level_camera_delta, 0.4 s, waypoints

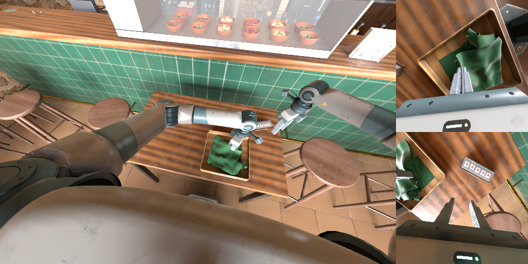R 434 601 393, 0 100 0, 89 0 45, 47. L 205 704 333, -1 100 -1, -59 -1 -80, 2. Base. Camera 1543, 0 85 53, 100 0 0

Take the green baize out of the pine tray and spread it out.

R500500500 L455443514500549499503 B500500500
